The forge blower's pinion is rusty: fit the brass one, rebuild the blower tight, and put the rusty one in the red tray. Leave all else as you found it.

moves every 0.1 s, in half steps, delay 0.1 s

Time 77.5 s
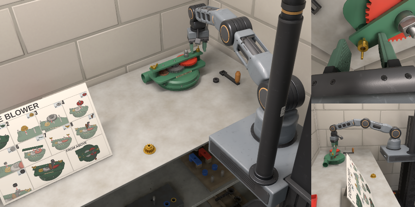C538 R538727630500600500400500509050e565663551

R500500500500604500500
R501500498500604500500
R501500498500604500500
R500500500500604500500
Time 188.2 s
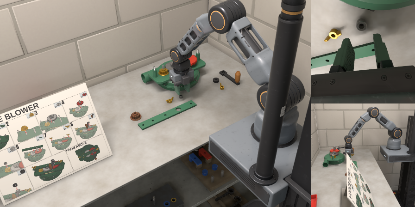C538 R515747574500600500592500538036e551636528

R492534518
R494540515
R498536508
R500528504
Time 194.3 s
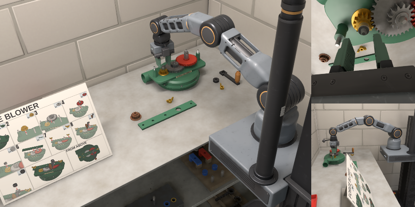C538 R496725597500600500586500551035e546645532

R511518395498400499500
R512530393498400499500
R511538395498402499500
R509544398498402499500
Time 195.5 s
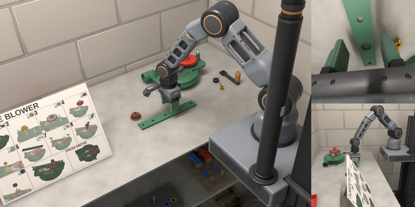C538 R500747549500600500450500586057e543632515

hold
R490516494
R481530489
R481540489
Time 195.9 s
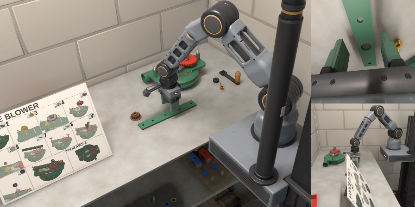C538 R499749548500600500449500586057e541634516

R490538494
R497532498
R497522501
R500512500
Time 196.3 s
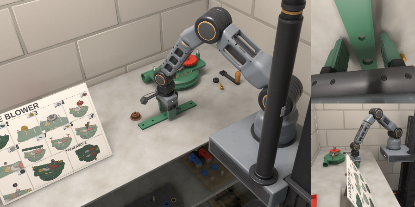C538 R497756547500600500449500586057e538639517

hold
hold
R500500500500500500460
R500500500500500500460
R500500500500500500460
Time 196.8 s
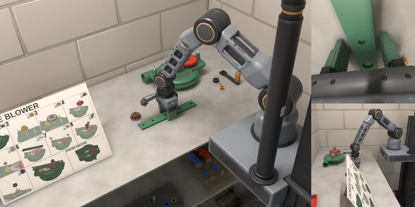C538 R497757547500600500449500586057e538639517

hold
R500500500500500500460
R500500500500500500460
R500500500500500500460
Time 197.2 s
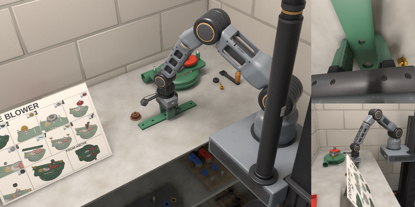C538 R497757547500600500449500586040e538639517

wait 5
R501484505
R503468514
R508448537
R512434558
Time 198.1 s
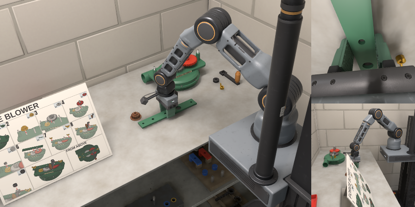C538 R498753549501600500449500586040e540637518

R515430576
R518430583
R519434586
R518436587
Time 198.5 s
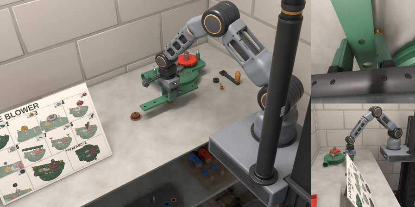C538 R501739566500600500449500586040e547634522

R518440587
R520440588
R521442589
R521444589502502501500
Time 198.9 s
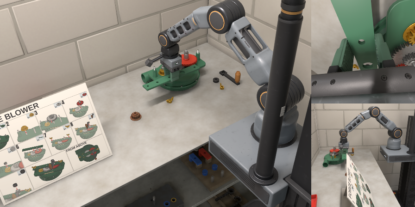C538 R505727585500600500449501586040e551636528

R521448589
R520450591
R520462591
R517476585
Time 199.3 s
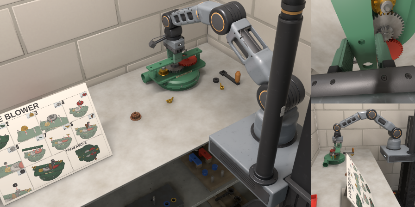C538 R509717604500600500450500586040e553645537

R512498558
R505514531
R501522510
R501518503
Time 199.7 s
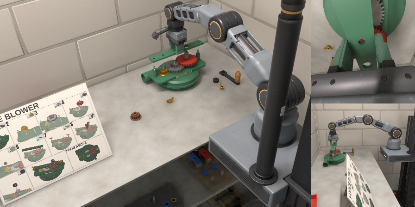C538 R512718615500600500450500586040e553654542

R500510500
hold
hold
hold
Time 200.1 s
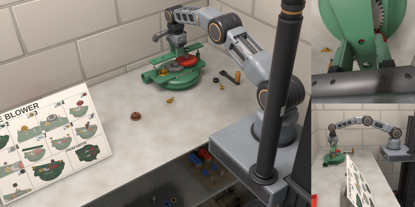C538 R512721615500600500450500586040e553655543

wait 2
R499498497502500501500
R498500496505500503500
R498502496507500504500
R499502497507500504500
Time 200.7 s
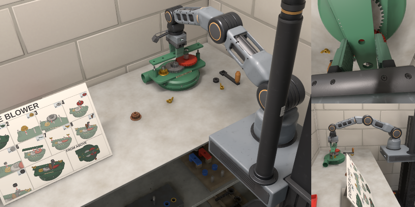C538 R511722615498600503450497586040e553652541

R501504498505500503500
R501506498505500503500
R501506498
R501506498503500502500
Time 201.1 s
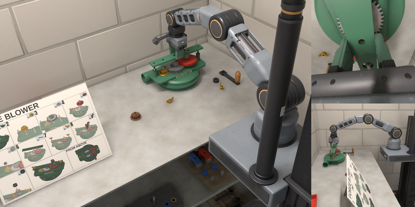C538 R511724614496600506450493586040e554650541

R501504498
R501502498
R499498502
R498498503498500499500
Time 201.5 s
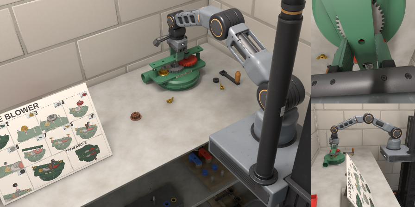C538 R511725614496600508450491586040e554650541

R499498502495498497500
R500500500493500496500
R500500500491500495500
R500502500491500495500
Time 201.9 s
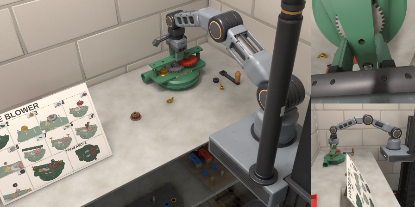C538 R511726615498600504450496586040e553654542

R501502498495500497500
R501498498
hold
hold
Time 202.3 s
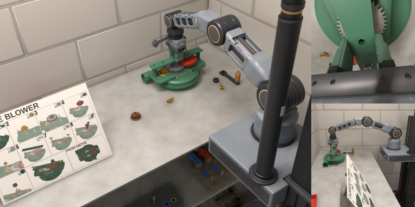C538 R511727615500600500449500586040e552657543

R500498500
R500502500
R500504500
R501504498
R501504498
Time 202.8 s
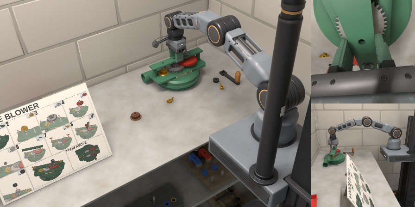C538 R511728615500600500450500586040e552657543

R500504500
R500504500
R500504500
R501504498
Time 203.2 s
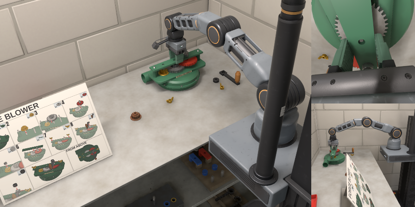C538 R511730615500600500449500586040e552658544

hold
hold
hold
R500500500500500500518
hold
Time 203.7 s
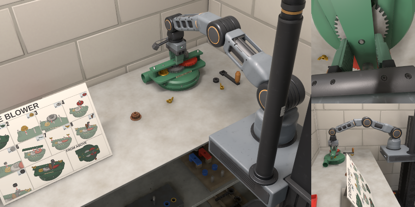C538 R511731615500600500450500586040e552658544

hold
hold
hold
hold
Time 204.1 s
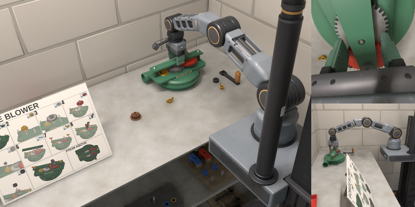C538 R511731615500600500450500586058e552658544

R501492498
R500476493
R496470472500498500478
R488478437500494500500
R483492411498492499500
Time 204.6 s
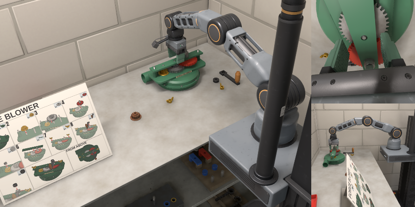C538 R510727610500600500449500586058e552649539

R481504398498492499500
R481520395500492500500
R482534396500492500500
R485550405498492499500
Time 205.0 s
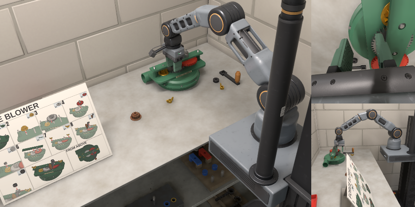C538 R506729589500600501443499582036e551637528

R485566419498494499500
R488572442499496502500
R494566466
R500542488
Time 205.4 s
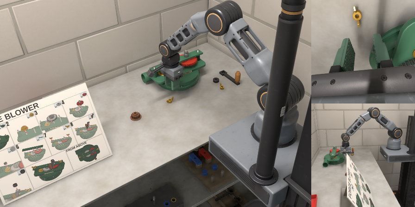C538 R504742573500600500440500580036e547638526

R500520496
hold
hold
hold
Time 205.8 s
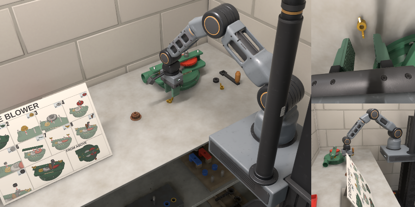C538 R504747572500600500440500580036e546639526

R490514494
R480528486501502498500
R482536487
R491536495
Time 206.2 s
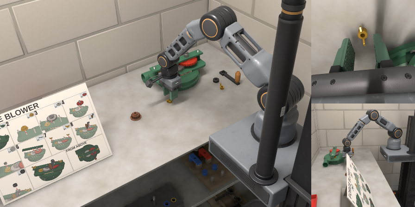C538 R501751570501600500441500581036e543642527

R498534499
R498526499
R498514499
hold
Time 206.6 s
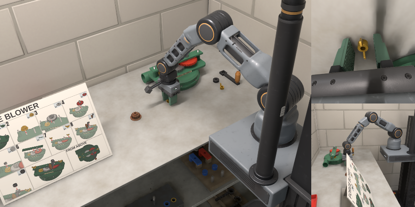C538 R500757570500600500441500581036e541646528

hold
R502500501500500500464
hold
hold
hold
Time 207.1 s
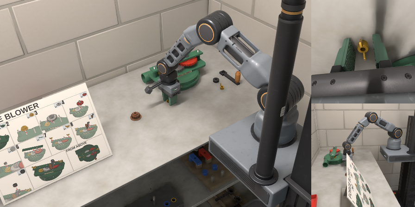C538 R500757570500600501441500581024e541646528

hold
hold
hold
hold
R499478502
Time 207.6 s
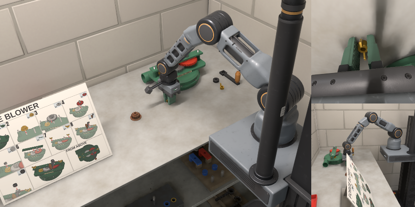C538 R500757570500600501441500581017e541646528

R498456503500496500500
R491432515500480500500
R484418530498464499500
R474412547498450499500
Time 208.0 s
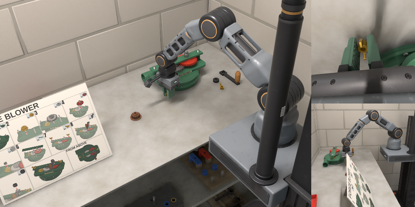C538 R498744574500600500430500572017e544641526

R469416556500438500500
R464424565500428500500
R463432571500422500500
R462446573500420500500
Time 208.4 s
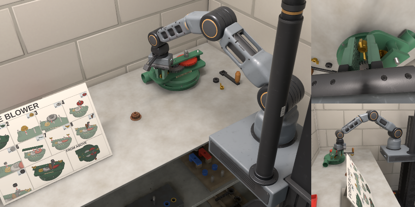C538 R491727587500600500404500528017e543645529

R462460568500422500500
R471486553500438500500
R482510534500460500500
R492516518500480500500
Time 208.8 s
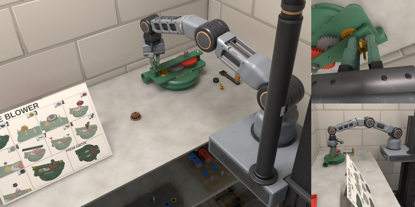C538 R485723599500600500401500483017e540660536

hold
hold
hold
R498502499
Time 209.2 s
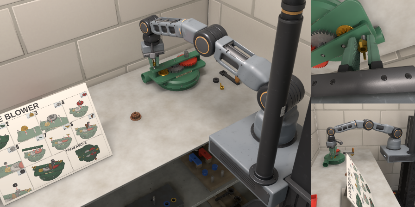C538 R485724599500600500402500480017e539662536

R498506499
R500508500502500501500
R500508500
R500508500
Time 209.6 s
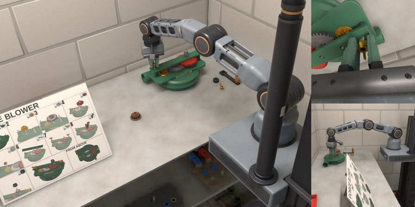C538 R484726599500600501402500480017e539662536

R500510500
R500510500
R500510500
R500508500
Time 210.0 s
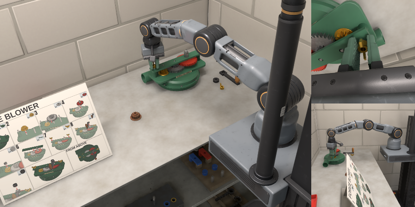C538 R484728599500600501402500480017e539663536

hold
hold
R500504500500544500500
R500502500500588500500
R500502500500606500500
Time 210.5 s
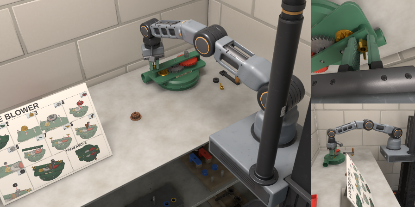C538 R485728599500600501400500501017e539663536

R500502500500608500500
R500502500500608500500
R500502500500608500500
R500502500502608501500
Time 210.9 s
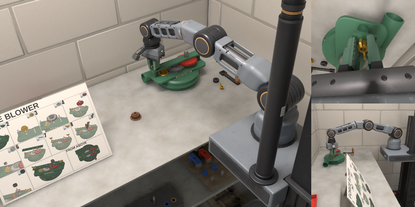C538 R485728599501600500431500572017e539663536

R500502500502608501500
R500502500500608500500
R500502500500606500500
R500502500502606501500
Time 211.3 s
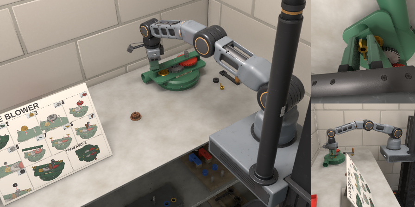C538 R485728599501600500503500600017e539664536

R500502500502606501500
R500502500500608500500
R500502500500608500500
R500502500502606501500
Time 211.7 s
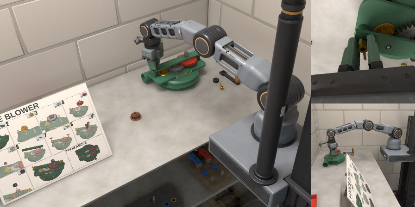C538 R485728599500600500573500568017e539664537

R500502500502608501500
R500502500500608500500
R500502500500606500500
R500502500502606501500
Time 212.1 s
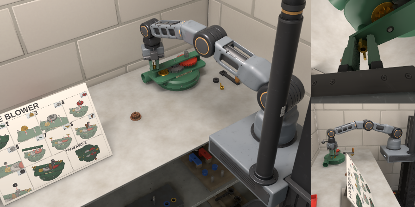C538 R485728599500600500600500496017e539663536

R500502500500608500500
R500502500500608500500
R500502500502608501500
R500502500502608501500
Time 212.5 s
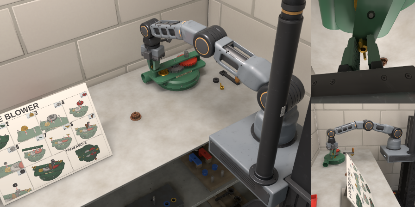C538 R485728599500600500567500426017e539663536

R500502500502606501500
R500502500500606500500
R500502500500608500500
R500502500502608501500
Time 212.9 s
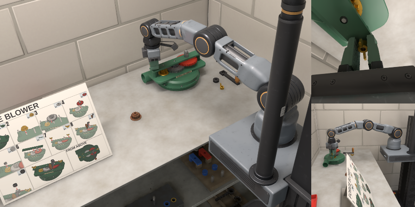C538 R485728599500600500494500400017e539663536

R500502500502600501533
R500502500500562500500
R500502500500522500500
hold
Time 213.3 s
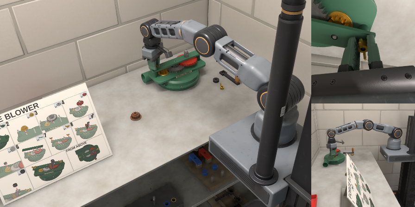C538 R485728599500600500441500420017e539663536

R499502502500500500500
R499500502
hold
hold
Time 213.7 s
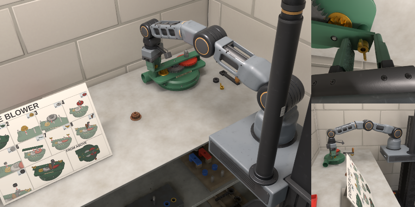C538 R484729599500600500440500420046e539663536

hold
hold
R500498500500456500500
R500498500500412500500
